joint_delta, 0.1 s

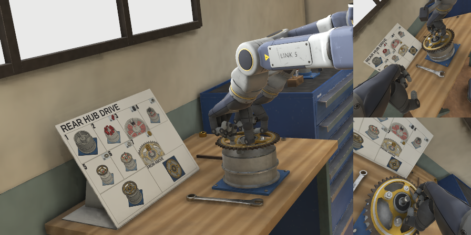R joints 22 75 -99 114 40 -107 118, 412 -78 133, 0 -1 -100, 88 -47 0, 12, tips 17 28 106, 17 67 108, 6 43 74, -10 40 65, -21 39 58. L joints 83 94 -95 123 91 -47 -1, 394 220 202, 0 0 -100, -76 65 0, 15, tips 18 -26 106, 17 -68 108, 6 -43 74, -10 -40 66, -21 -39 60. Torso joints 620. Base. Camera 171 1263 544, 32 -92 -24, -95 -29 -12

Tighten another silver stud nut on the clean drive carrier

R577525454578487545479500t500500500i500500500m500500500r500500500l500500500 L500501501503498500504501t501500500i500500500m500500500r500500500l500500500 B500500500
